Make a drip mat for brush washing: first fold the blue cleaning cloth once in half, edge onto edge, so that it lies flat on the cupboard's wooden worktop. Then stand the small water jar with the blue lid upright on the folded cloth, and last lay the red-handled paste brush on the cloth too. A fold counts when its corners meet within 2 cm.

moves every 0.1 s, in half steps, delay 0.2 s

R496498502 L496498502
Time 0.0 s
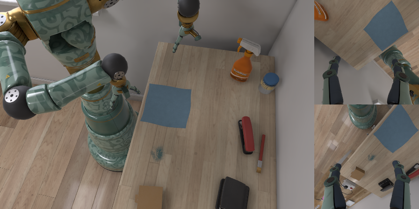C561 R470666349500600500584500555083t500451596i500549597e411630329 L521670408500600500416500446083t500550596i500451597e510636470

hold
Le500506498
Le502512492
Le500518496
Le500524492
Rt500501500i500499500 Lt500499500i500501500e501528490
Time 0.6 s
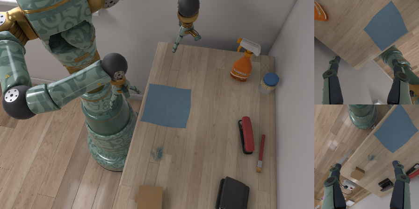C561 R470666349500600500584500555083t500451596i500549597e411630329 L521670408500600500416500446083t500550596i500451597e510638470

R499514514498496498500t500509500i500488500 L498512500500496500500t500490500i500512500
R506532532498488496500t500512500 L500530496500488500500t500488500
R511550553496480494500t500511500i500489500 L502550492500480500500t500489500i500511500
R514564567494476492500t500508499i500490499 L505564490500476498500t500492499i500510499
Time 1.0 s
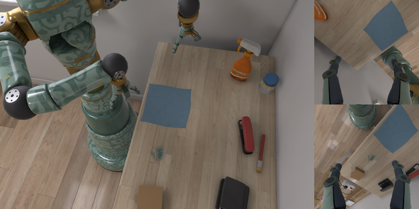C561 R470667350500600499583500556082t500453597i500546597e411631329 L521671408500600500417500445082t500547597i500454597e510644468

R516570575494474492500t500507500i500489500 L505570490500472498500t500494500i500511500
R516572575494472492500t500506500i500489500 L503572488500472500500t500495500i500511500
R516572575494472492500t500506500i500495500 L505574488500472500500t500495500i500505500
R516574575494472492500t500506500i500495500 L505574488500472500500t500494500i500505500
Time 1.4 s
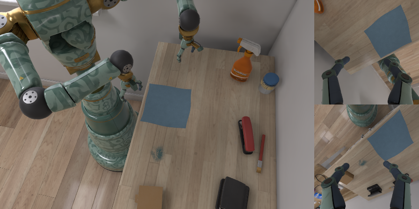C561 R474680364506600497572498569055t500466596i500532597e417638333 L522684406500600500428500431055t500534596i500468597e510644467

R514574573494474492500t500507500 L503574490500472500500t500493500
R514574571495474490500t500501500i500489498 L503574490500472498500t500498500i500510499e479566479
R514576569495472490500t500519495i500469487 L503572490500472498500t500481496i500531488
R514578569496472492500t500510498i500487497 L503572490500472500500t500491498i500512497
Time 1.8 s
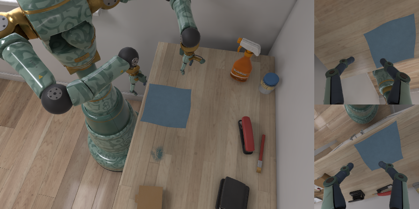C561 R478697380513599494556498583040t500473597i500525597e425647341 L524701403500600500444500417041t500527597i500475597e508655464

R514576567496474492500t500499500i500509502 L503568490500474500500t500501500i500492501
R513574561494474492500 L502564492500476500500t500508502i500482505
R511568553494476494500 L502556494500478500500
R510560545496480494500e503548552 L502548494500480498500
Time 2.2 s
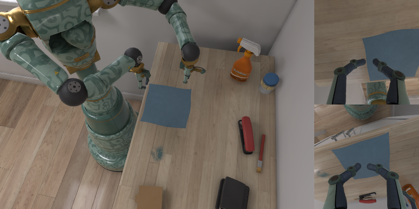C561 R482714395520598494538497592014t500484595i500509593e431657353 L525717400500600500462500407016t500517595i500491593e504667459

R506550536496484494500e491554546 L500540496500484498500
R502542528498488496500e488546539 L498534498500486500500
R501526518498492498500e492528530 L498522498
R500510508
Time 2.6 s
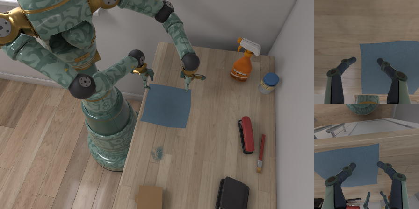C561 R485728405526596494523499597035t500476596i500523597e432667364 L526728399500600500476500403035t500523597i500477597e500673455

hold
hold
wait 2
L496498502
R494496500 L494496502
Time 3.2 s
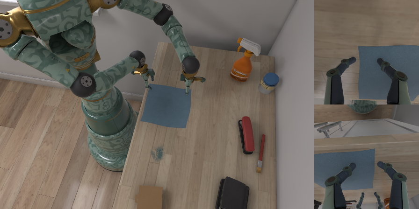C561 R486731407527596495520500598036t500476596i500523597e431670367 L527731399500600501480500402035t500523597i500477597e499674454

hold
L496496502500498500500
L498498502
hold
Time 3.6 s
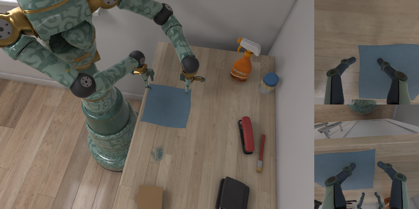C561 R485731407527596495520500598036t500476596i500523597e431670367 L526731399500600500480500402035t500523597i500477597e499674454

R498502502 L498502500
R500514502500498498500 L498516500498500498500
R502520500 L500528498
L498528498
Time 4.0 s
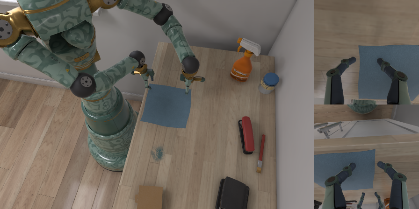C561 R485732407527596495520500598036t500476596i500523597e431670367 L526732399500600500481500402035t500523597i500477597e499675454

R498504500 L498518500
L498502502
Lt500501500
R500500500
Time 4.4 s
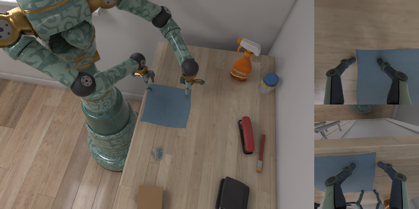C561 R486734407528596495519500598036t500476596i500523597e431671369 L526736398500600499481499402035t500523596i500477596e498676453

R498500500t500505500i500495500 Lt500496500i500505500
hold
Ri500495500
Rt500505500i500495500 Lt500496500i500504500
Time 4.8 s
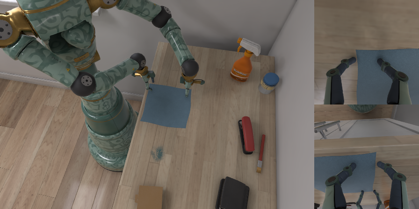C561 R486735407528596495519500598032t500478596i500521597e431672369 L527736398500600499481499402034t500523596i500478596e498676453

Rt500505500i500495500 Lt500496500i500504500
Rt500505500i500495500 Lt500496500i500504500
Rt500505500i500495500 Lt500496500i500504500
Rt500505500i500495500 Lt500496500i500504500
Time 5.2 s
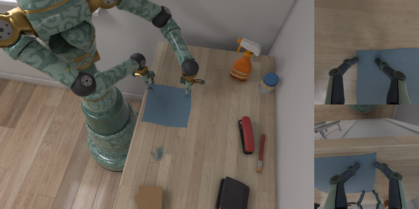C561 R486735407527596495519500598020t500484596i500516597e431672369 L527736398500600499481499402026t500519596i500482596e498676453

Rt500505500i500495500 Lt500496500i500504500
Rt500505500i500495500 Lt500500501i500501500
Rt500505500i500495500 Lt500492498i500512496
Rt500505500i500495500 Lt500485494i500522490
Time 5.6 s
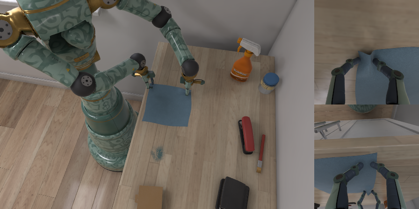C561 R486735407527596495519500598009t500490596i500510597e431672369 L527736398500600499481499402018t500515596i500486596e498676453

Rt500505500i500495500 Lt500481490i500527484
R498500500t500504500i500494500 Lt500485492i500521487
R496502500t500504498i500493497 L496498500t500486493i500518489
Rt500511494i500483490 L496500500
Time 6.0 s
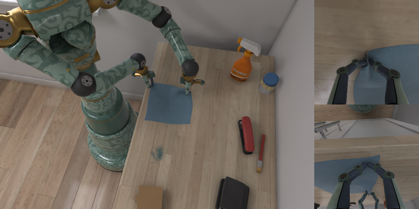C561 R486735407527596495519500598000t500496596i500505597e431672369 L527737398500600500481500402000t500507593i500496592e498677453

Ri500484491 Li500519488
R498500500t500505498i500493497 L498502502
R498502500t500504498
Ri500494497
Rt500504498
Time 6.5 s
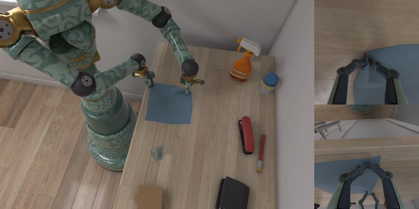C561 R486735407527596495519500598000t500497596i500504597e430672369 L527736398500600500481500402000t500506594i500496593e498677453

R498498502
hold
R498496500t500503498i500494497
R498490500t500496500i500501499
R498484502500500498500t500485500i500513500e496504496
R500488504498498494500t500480500i500520500e490510497
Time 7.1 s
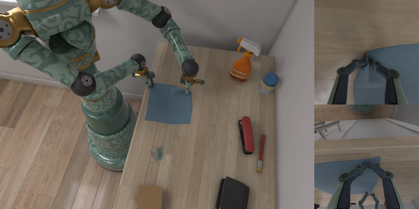C561 R486735407527596495519500598000t500497596i500504597e431672369 L527736398500600499481500402000t500506594i500496593e498677453

R502492504499494488500t500483500e490510499
R504494504499494486500t500491500
R504494506499494486500 Lt500486492
R502494506497494488500
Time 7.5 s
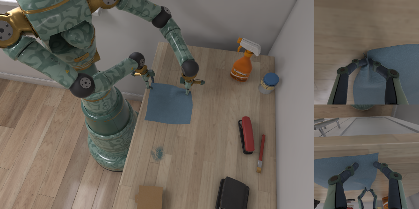C561 R487733407532595495517500599029t500479596i500519597e429673368 L527736398500600499481500402000t500506594i500496593e498677453

R502496504497496488500e492510500
Rt500501500i500499500
R498498502i500499500
hold
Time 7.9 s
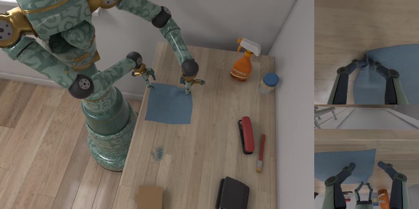C561 R488732409541591495513500599037t500476596i500524597e428674368 L527736398500600499481500402000t500506594i500496593e498677453

hold
R498498500
R498506500500498500500
R498516500
R498514500
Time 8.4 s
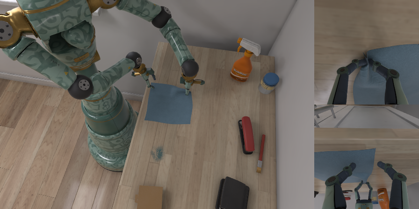C561 R488732409542591495513500599036t500476596i500523597e427675368 L527736398500600499481500402000t500506594i500496593e498677453

R498506500
R498502500
hold
R498500500
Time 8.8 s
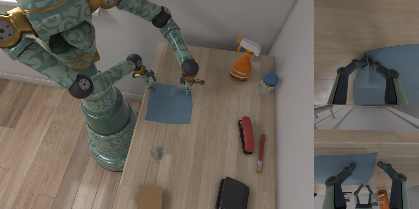C561 R488735408542591495512500599036t500476596i500523597e427676369 L527736398500600499481500402000t500506594i500496593e498677453

R498502500t500501500i500499500
Rt500505500i500495500
hold
Rt500505500i500495500
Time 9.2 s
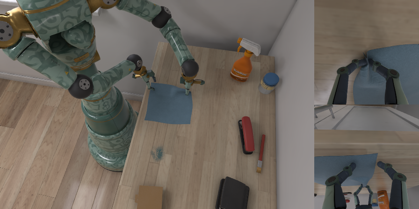C561 R488735408542591495512500599035t500477596i500523597e427676369 L527736398500600499481500402000t500506594i500496593e498677453

Rt500505500i500495500
Rt500505500i500495500
Rt500505500i500495500
Rt500505500i500495500
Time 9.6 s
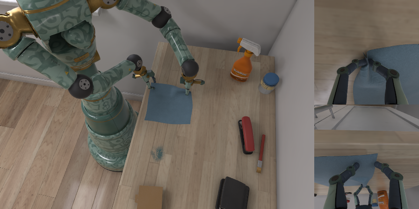C561 R488735408542591495512500599022t500483596i500517597e427676369 L527736398500600499481500402000t500506594i500496593e498677453

Rt500505500i500495500
Rt500505500i500495500
Rt500505500i500495500
Rt500505500i500495500
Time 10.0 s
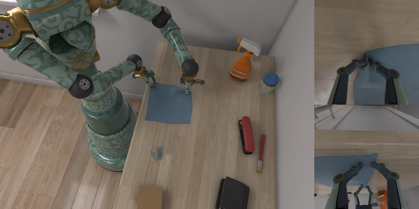C561 R488735408542591495512500599011t500489596i500511597e427676369 L527736398500600499481500402000t500506594i500496593e498677453

Rt500505500i500495500
R496500502t500505500i500494500
Rt500503500
R498500500t500506497i500490495
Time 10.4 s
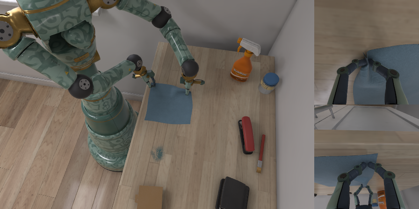C561 R488735408542591495512500599000t500495597i500506597e427676369 L527736398500600499481500402000t500506594i500496593e498677453

R498500500t500514492i500480487
Rt500520486i500472478
Rt500520486
hold
R498496500
R498490500
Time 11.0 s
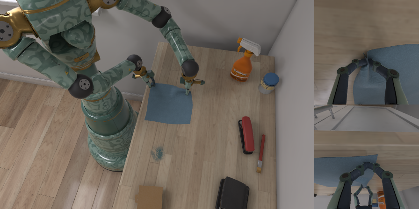C561 R488736408542591495512500599000t500499596i500503596e427676370 L527736398500600499481500402000t500506594i500496593e498677453

R498490500t500514490i500477483
Rt500498498i500494495
Rt500481501i500515500
Rt500476501i500522501
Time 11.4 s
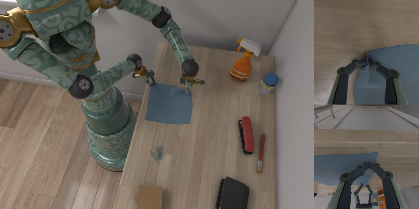C561 R488735408542591495512500599000t500499595i500504597e427676369 L527736398500600499481500402000t500506594i500496593e498677453

Rt500481501i500521502
hold
Rt500498500i500504500
hold
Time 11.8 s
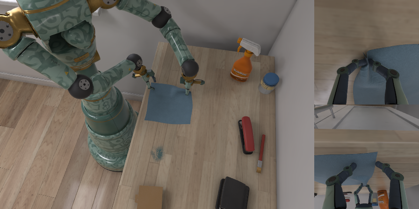C561 R488735408542591495512500599034t500476596i500522597e427676369 L527736398500600499481500402000t500506594i500496593e498677453

R496502502
R496508502
R498510500t500501500i500499499
R498508500
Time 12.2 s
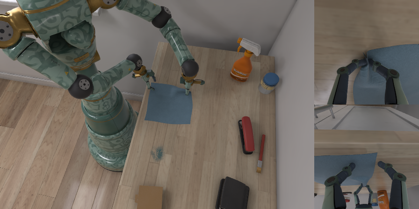C561 R488735409542591495512500599037t500476596i500524597e427676369 L527736398500600499481500402000t500506594i500496593e498677453

R498508498e494510506
Re494510506
R496506498498500500500
Rt500503500i500496500
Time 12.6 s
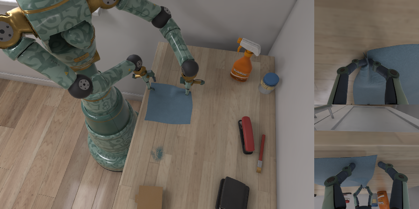C561 R488736409542591495512500599037t500476596i500524596e426677370 L527736398501600499481500402000t500506594i500496593e498677453

R496506500500500500500t500510499i500486498
Rt500516496i500476493
Rt500519494i500475491
Rt500511498i500490498
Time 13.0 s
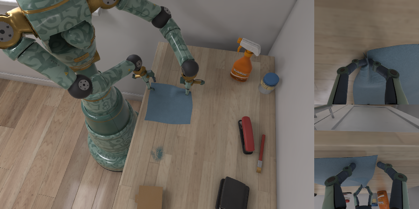C561 R488736408542590495512500599030t500478596i500518595e426677370 L527736398500600499481500402000t500506594i500496593e498677453

Rt500486504i500518506
R498500500t500479505
Rt500477504i500518504
Rt500480502i500514502
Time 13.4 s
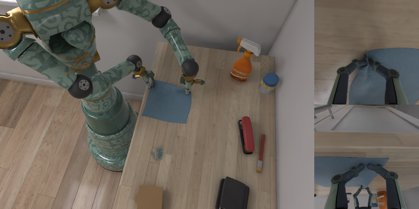C561 R488737409542590495512500599009t500489593i500509594e426677370 L527736398500600499481500402000t500506594i500496593e498677453

Rt500483501i500513501
Rt500487501i500512501
R496500498i500511501
R496492498t500495501
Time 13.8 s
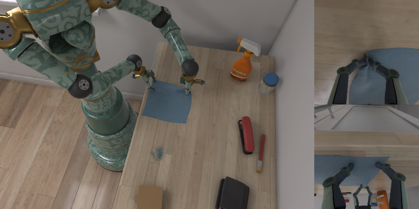C561 R488736409542590495512500599038t500472596i500520596e426677370 L527736398500600499481500402000t500506594i500496593e498677453

R500486502500498496500t500502501i500508501
R502482508499494488500t500509500i500499500
R503486516499490484500t500510499i500495500
R507494522499490484500t500508499i500494500
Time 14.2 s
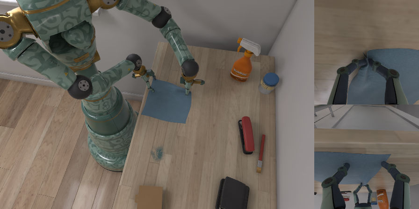C561 R489734409544590495511500599052t500467597i500530597e426677369 L527736398500600499481500402000t500506594i500496593e498677453

R505498518501494488500e495510514
R501498510i500497500
hold
hold
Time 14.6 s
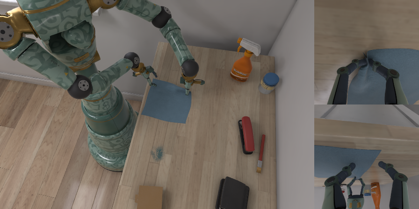C561 R490733413553585498505499600038t500476596i500525597e425678370 L527736398500600499481500402000t500506594i500496593e498677453

R496510502498500500500
R496518502498500502500
R496518502
R498512502
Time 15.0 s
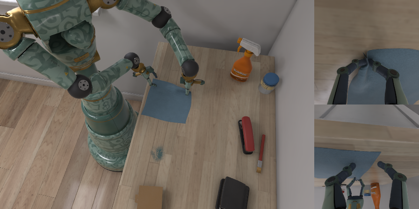C561 R490735413553585497505500600036t500476596i500523597e425679371 L527736398500600499481500402000t500506594i500496593e498677453

R498508500
Rt500505501i500496501
hold
hold
Ri500495500
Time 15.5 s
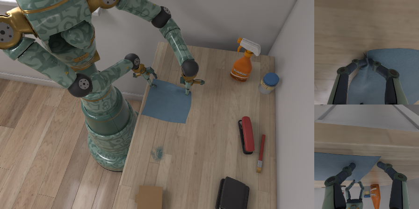C561 R490736413553585497505500600035t500476596i500522596e425679373 L527736398501600499481500402000t500506594i500496593e498677453

Rt500506499
hold
Ri500499500
hold
Rt500505500i500500501
Rt500504499i500494499
Rt500513496i500482495
Rt500520493i500472489
Rt500522492i500473487
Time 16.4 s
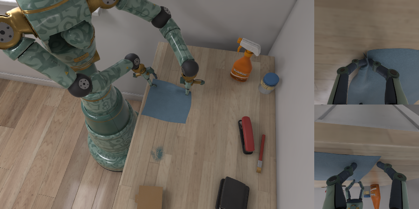C561 R490736413553585497505500600031t500478596i500521596e425679373 L527736398500600499481500402000t500506594i500496593e498677453

R496504502t500517493i500481490
Rt500511496i500488495
Rt500511496i500488495
Rt500493505i500510507
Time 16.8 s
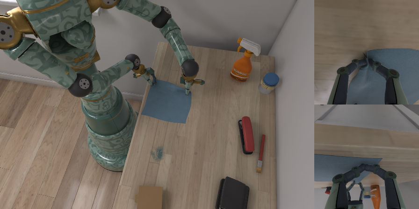C561 R490737413553585497505501600000t500494591i500501590e425679373 L527736398500600499481500402000t500506594i500496593e498677453

Rt500498504i500505506
R498500500i500503505 L498498500
Rt500500503
Rt500502502i500498502 Li500520487
